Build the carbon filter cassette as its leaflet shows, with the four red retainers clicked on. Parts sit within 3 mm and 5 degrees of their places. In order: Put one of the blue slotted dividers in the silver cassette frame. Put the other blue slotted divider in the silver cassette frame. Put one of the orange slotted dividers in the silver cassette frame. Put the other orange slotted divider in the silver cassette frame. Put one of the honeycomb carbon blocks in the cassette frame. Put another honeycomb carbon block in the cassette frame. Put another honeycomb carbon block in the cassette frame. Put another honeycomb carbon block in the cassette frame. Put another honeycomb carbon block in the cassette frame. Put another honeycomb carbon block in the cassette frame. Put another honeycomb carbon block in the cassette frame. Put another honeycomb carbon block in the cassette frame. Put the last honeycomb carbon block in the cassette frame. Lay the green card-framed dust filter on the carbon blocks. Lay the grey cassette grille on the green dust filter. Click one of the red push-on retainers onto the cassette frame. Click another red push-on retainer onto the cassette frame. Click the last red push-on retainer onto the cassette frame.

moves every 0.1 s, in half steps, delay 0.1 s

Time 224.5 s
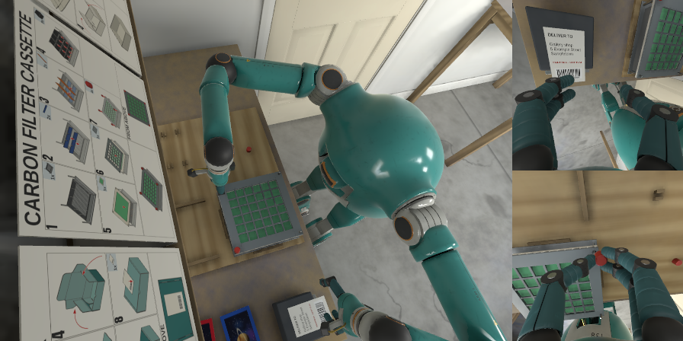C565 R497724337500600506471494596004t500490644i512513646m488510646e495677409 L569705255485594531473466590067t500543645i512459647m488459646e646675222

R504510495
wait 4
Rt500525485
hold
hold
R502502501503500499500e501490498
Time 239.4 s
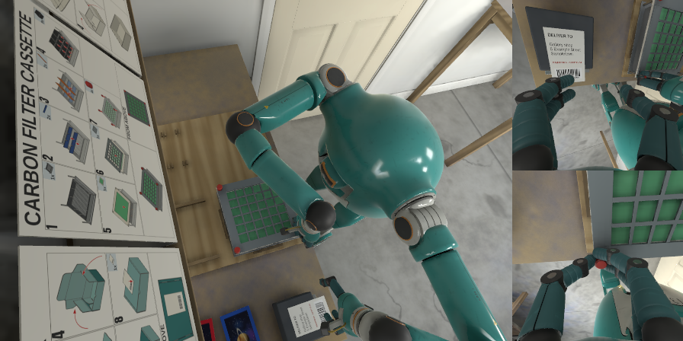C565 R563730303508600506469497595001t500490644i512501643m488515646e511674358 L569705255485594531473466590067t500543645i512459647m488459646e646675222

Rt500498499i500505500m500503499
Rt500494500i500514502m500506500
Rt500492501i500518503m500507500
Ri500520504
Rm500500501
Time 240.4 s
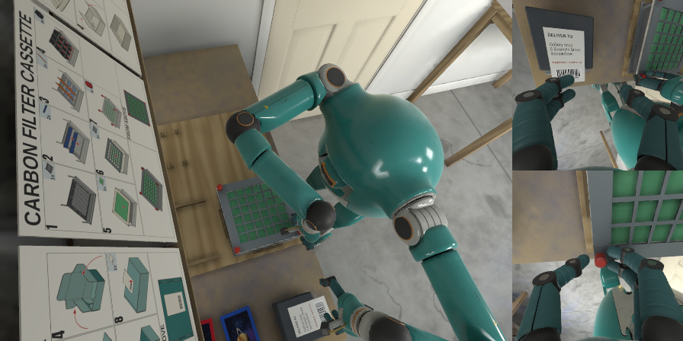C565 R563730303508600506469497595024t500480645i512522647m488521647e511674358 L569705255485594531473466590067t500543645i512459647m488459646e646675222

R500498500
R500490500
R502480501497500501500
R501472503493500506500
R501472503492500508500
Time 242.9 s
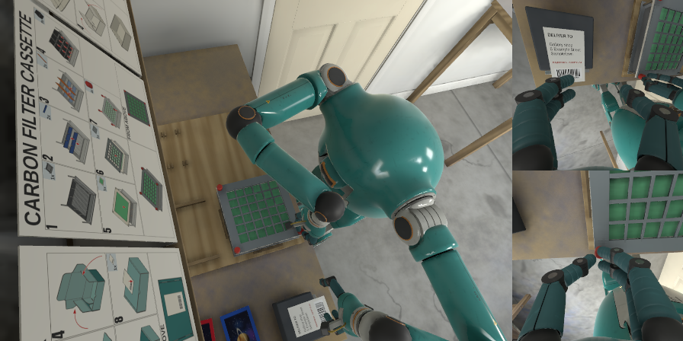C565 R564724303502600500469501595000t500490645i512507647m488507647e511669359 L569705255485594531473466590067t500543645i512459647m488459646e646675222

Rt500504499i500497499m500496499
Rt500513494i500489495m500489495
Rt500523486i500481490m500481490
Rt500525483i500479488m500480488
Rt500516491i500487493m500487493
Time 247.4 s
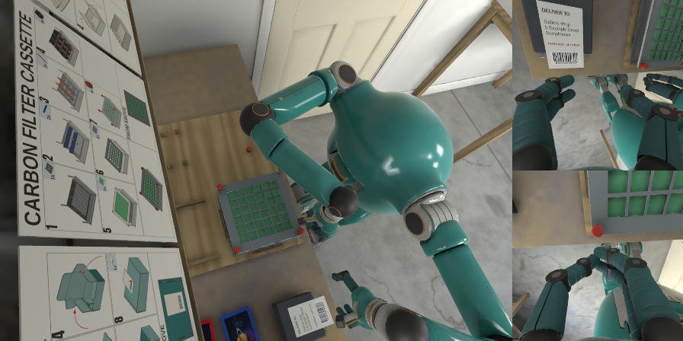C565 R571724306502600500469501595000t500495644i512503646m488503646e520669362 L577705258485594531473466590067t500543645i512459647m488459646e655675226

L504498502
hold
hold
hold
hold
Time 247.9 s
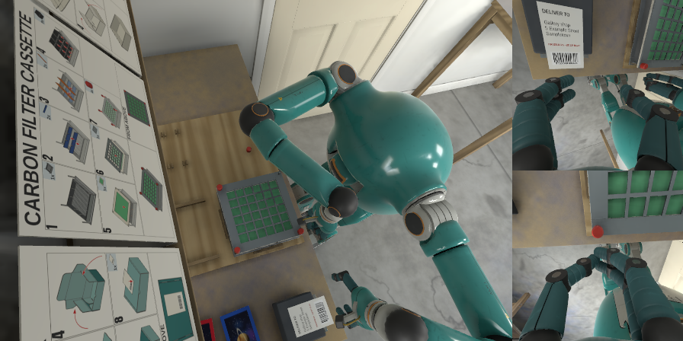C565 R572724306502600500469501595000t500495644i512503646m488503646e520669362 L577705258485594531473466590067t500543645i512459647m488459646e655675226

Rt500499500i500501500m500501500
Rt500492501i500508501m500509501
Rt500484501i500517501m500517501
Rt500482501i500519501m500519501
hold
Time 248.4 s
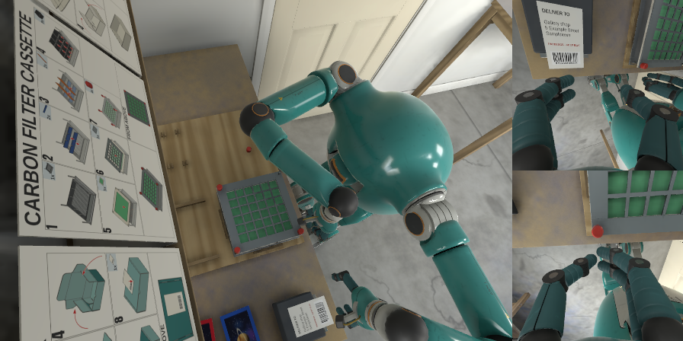C565 R572724306502600500469501595005t500488645i512510646m488510646e520669362 L577705258485594531473466590067t500543645i512459647m488459646e655675226

Rt500494500
Rt500499500i500502500m500502500
hold
R495500507
R486498522
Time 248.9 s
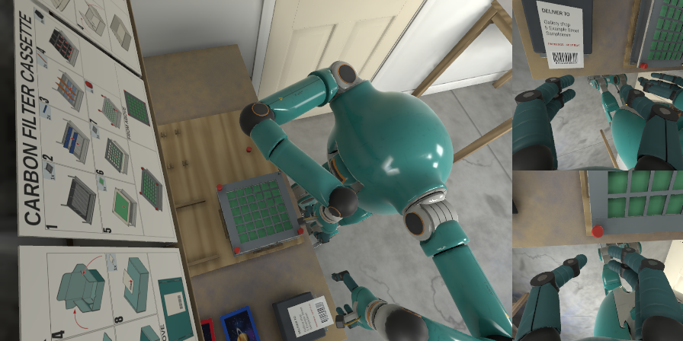C565 R572724306502600500469501595030t500476646i512523647m488523647e520669362 L577705258485594531473466590067t500543645i512459647m488459646e655675226

R473500543
R458506563
R450510577
R447512584
R447508586
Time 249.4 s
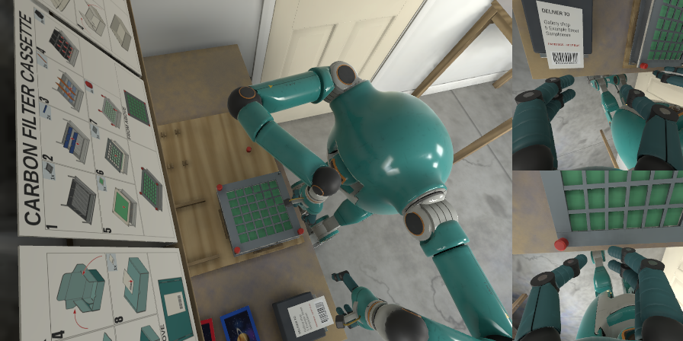C565 R562725321502600499469502595030t500476646i512523647m488523647e512671375 L577705258485594531473466590067t500543645i512459647m488459646e655675226

R447500586
R445496585
R445496585
R445500585
R447508586
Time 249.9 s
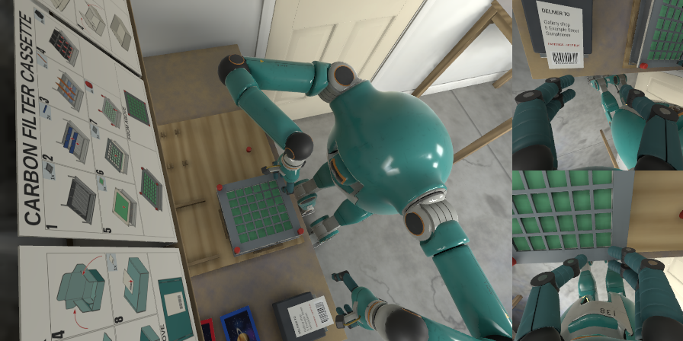C565 R546725344502600499469502595030t500476646i512523647m488523647e504672404 L577705258485594531473466590067t500543645i512459647m488459646e655675226

R447516586e514502616
R446520583e523502616
R446524582e533500613
R446528582
R450530577
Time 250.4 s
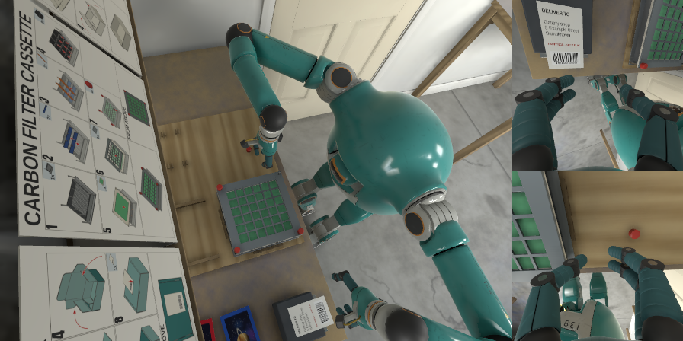C565 R531730367501600499469501595030t500476646i512523647m488523647e508673437 L577704258484594531473466590067t500543645i512459647m488459646e655675226

R460532565
R469530548
R482526527
R490518513
R496508505
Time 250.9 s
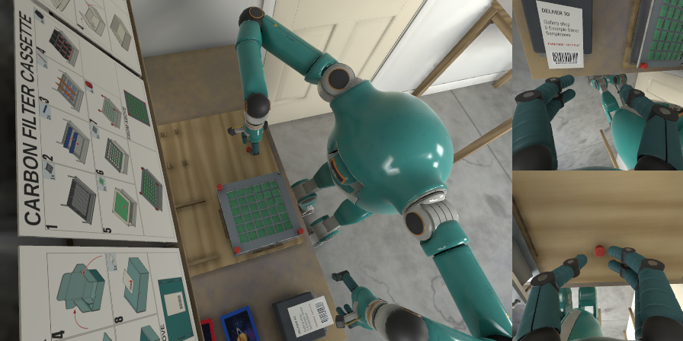C565 R522738380501600499469501595030t500476646i512523647m488523647e518673455 L577705258485594531473466590067t500543645i512459647m488459646e655675226

hold
hold
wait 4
R501506498t500505500i500494500m500495500
R501512498
R501522498t500505500i500494500m500495500
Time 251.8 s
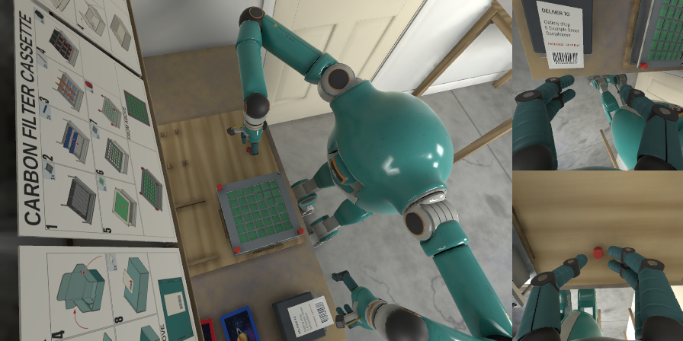C565 R522739380501600499469501595028t500477646i512522647m488522647e518674456 L577705258485594531473466590067t500543645i512459647m488459646e655675226

R501526498t500505500i500494500m500495500
R503520499501500498500t500505500i500494500m500495500
R502512501t500505500i500494500m500495500
Rt500505500i500494500m500494500
Rt500501500i500499500m500494500
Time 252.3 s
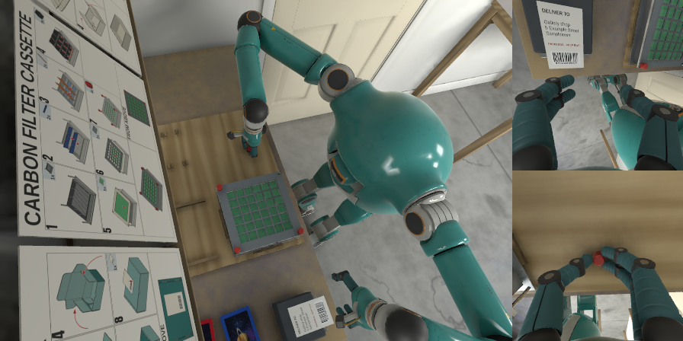C565 R522744380502600500469501595012t500485646i512513647m488514647e517676455 L577705258485594531473466590067t500543645i512459647m488459646e655675226

Rt500511495i500491496m500492496
Rt500523488i500482491m500484492
Rt500525487i500481491m500483491
R500498500t500521489i500485492m500484492
R500480500m500483492
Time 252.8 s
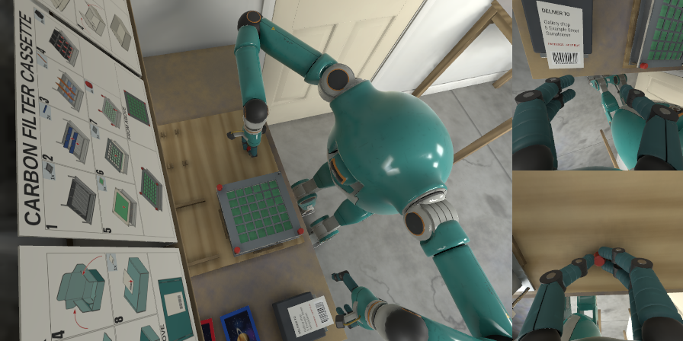C565 R522745380502600500470501595006t500488645i512509646m488512646e517676455 L577705258485594531473466590067t500543645i512459647m488459646e655675226

R500460500i500484493
R500436500t500521489i500484493m500482492
R504420495t500522488i500483492
R519422480m500481491e492468477
R536436461502500501500t500525486i500480491m500479490
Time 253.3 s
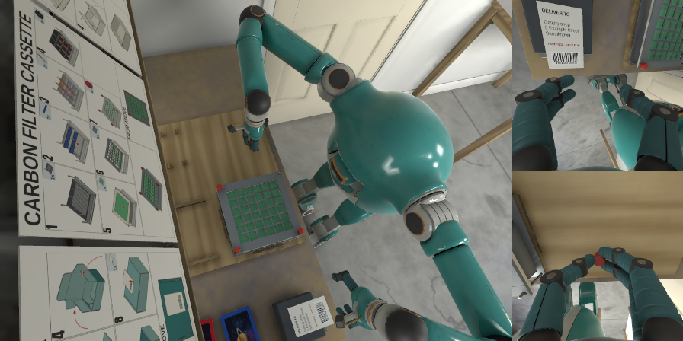C565 R523732380502600500469501595005t500488645i512509646m488512646e518671455 L577705258485594531473466590067t500543645i512459647m488459646e655675226

R551464441506500502500t500527484i500478489m500477488
R558488429506500500500
R563498422506500500500i500479489m500476488
R562498424506500502500e465494372
R556502434506500502500
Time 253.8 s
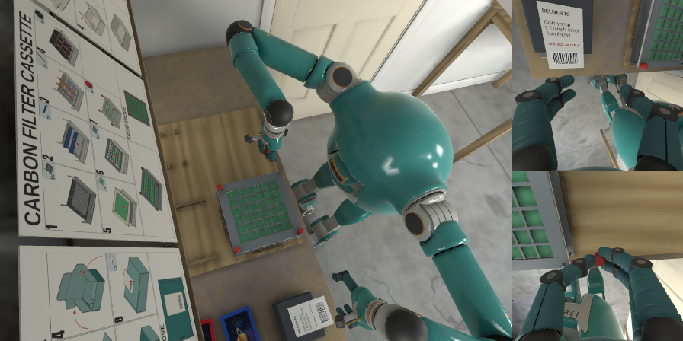C565 R536723365500600504469497595004t500489644i512509646m488512646e507670431 L577705258485594531473466590067t500543645i512459647m488459646e655675226

R547506446504500502500
R530512465
R514514482500500500500
R505510493
hold
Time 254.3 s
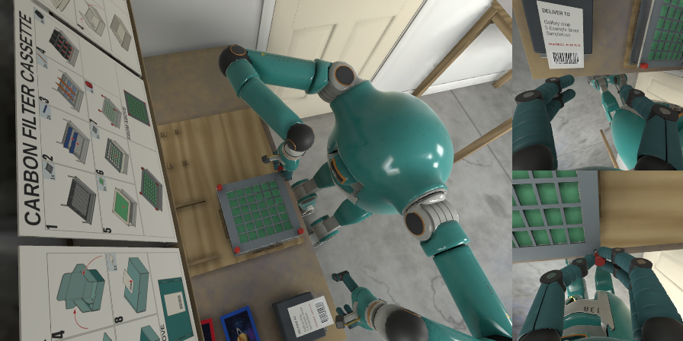C565 R547725352499600507469493595004t500489644i512509646m488512646e504670409 L577705258485594531473466590067t500543645i512459647m488459646e655674226

hold
hold
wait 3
R500502500499500497500
R498504499497500492500
R496506498498500490500
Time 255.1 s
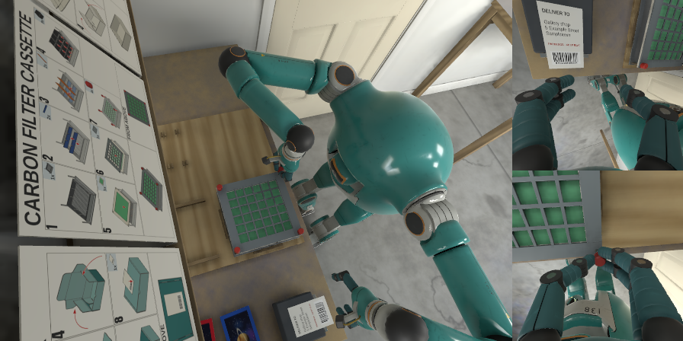C565 R547725352500600507469494595004t500489644i512509646m488512646e504670410 L577705258485594531473466590067t500543645i512459647m488459646e655675226

R498510499
R500510500
R500510500
R500510500
R500512500
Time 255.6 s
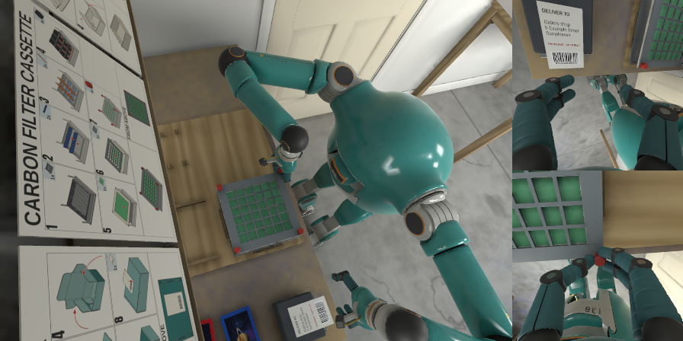C565 R547727352504600506469496595004t500489644i512509646m488512646e504673412 L577705258485594531473466590067t500543645i512459647m488459646e655675226

R500512500
R500512500
R500512500
R499512502
R499514502
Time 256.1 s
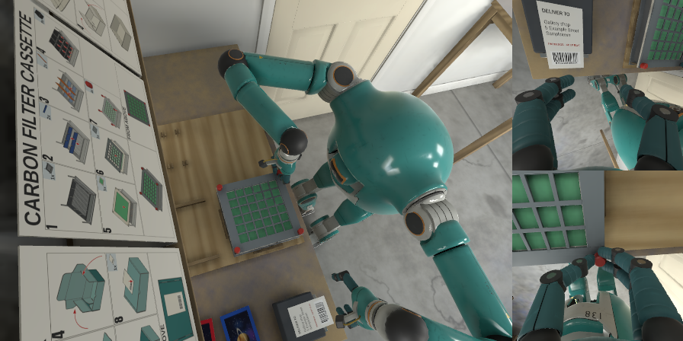C565 R547730352504600506469496595004t500489644i512508646m488512646e503675411 L577705258485594531473466590067t500543645i512459647m488459646e655675226

R499516502t500525485i500481490m500475487
R499520502
R499522502t500524487i500483492
Rt500525485i500481490m500477489
R498516504
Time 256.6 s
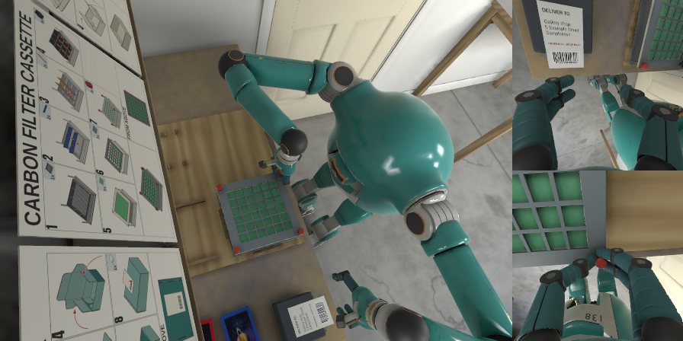C565 R547731352504600505469496595001t500491643i512507644m488513646e503675411 L577705258485594531473466590067t500543645i512459647m488459646e655674226

R498510504
R498506504
R498500504
R499496502
R499496502
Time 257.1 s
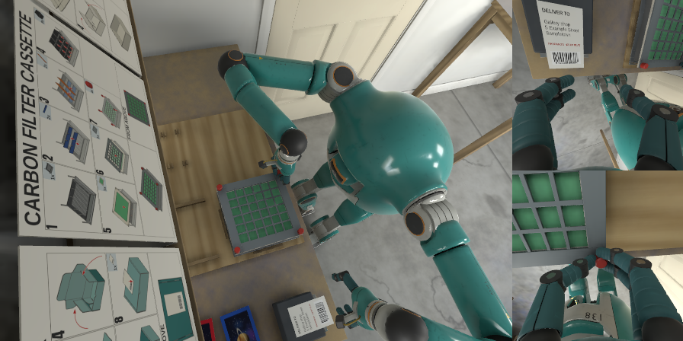C565 R547731352504600506469496595001t500491643i512506644m488513646e503675411 L577705258485594531473466590067t500543645i512459647m488459646e655675226

hold
hold
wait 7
Rt500513494i500491496m500487495
Rt500501500i500499500m500499500
Rt500499500i500501500m500501500
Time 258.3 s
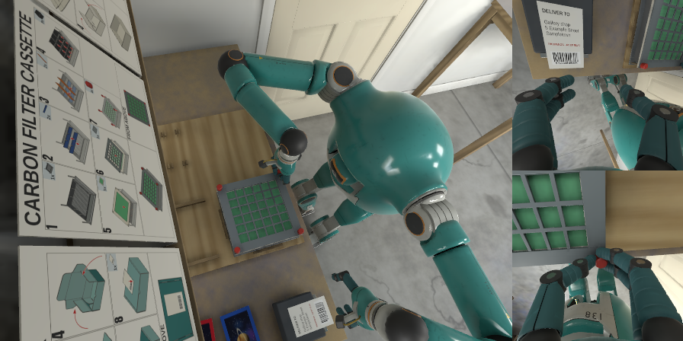C565 R547730352504600505469496595002t500491643i512506644m488513646e503675411 L577705258485594531473466590067t500543645i512459647m488459646e655675226

Rt500498500i500502500m500502500
Rt500498499i500504500m500503500
Rt500495500i500510501m500505500
Rt500492501i500513502m500505500
Rt500492502i500512502m500503500
